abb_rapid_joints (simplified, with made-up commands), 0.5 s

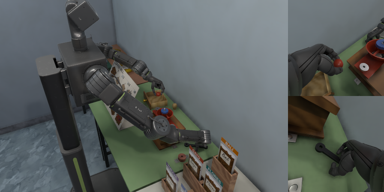R joints 37 29 -44 38 94 -51 -75, 541 -274 -2, -8 6 -99, 61 79 0, 17, tips 14 18 90, 14 61 92, 6 36 62, -8 34 56, -18 33 50. L joints 52 46 -80 114 35 -48 72, 474 59 192, -8 -37 -93, -97 23 0, 23, tips 12 -20 105, 20 -56 105, 6 -56 105, -9 -36 47, -18 -35 43. Torso joints 822. Base. Camera -102 -1066 1058, 32 76 -57, 91 -42 -5
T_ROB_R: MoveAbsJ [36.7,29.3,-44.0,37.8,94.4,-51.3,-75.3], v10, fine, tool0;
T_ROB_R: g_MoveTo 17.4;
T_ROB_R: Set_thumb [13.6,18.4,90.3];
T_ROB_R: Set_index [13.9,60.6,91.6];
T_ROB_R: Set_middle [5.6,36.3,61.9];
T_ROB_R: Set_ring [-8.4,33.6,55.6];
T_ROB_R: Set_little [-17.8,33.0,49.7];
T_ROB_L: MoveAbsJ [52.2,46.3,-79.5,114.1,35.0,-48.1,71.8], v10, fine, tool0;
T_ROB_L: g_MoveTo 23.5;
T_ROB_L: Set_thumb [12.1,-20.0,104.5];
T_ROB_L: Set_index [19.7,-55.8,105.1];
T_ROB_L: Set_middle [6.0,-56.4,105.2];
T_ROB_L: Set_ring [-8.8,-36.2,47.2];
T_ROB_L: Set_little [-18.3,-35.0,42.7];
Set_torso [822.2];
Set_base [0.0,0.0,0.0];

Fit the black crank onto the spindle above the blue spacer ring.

T_ROB_R: MoveAbsJ [36.8,29.2,-44.0,37.7,94.3,-51.2,-75.4], v10, fine, tool0;
T_ROB_R: g_MoveTo 8.3;
T_ROB_R: Set_thumb [14.6,23.5,90.3];
T_ROB_R: Set_index [14.6,51.6,91.5];
T_ROB_R: Set_middle [5.6,37.0,61.4];
T_ROB_R: Set_ring [-8.4,33.6,55.7];
T_ROB_R: Set_little [-17.5,33.1,49.8];
T_ROB_L: g_MoveTo 8.0;
T_ROB_L: Set_thumb [12.4,-28.5,103.0];
T_ROB_L: Set_index [18.9,-52.0,104.5];
T_ROB_L: Set_middle [5.6,-51.8,103.4];
T_ROB_L: Set_ring [-9.0,-36.4,46.9];
T_ROB_L: Set_little [-18.0,-35.0,42.7];
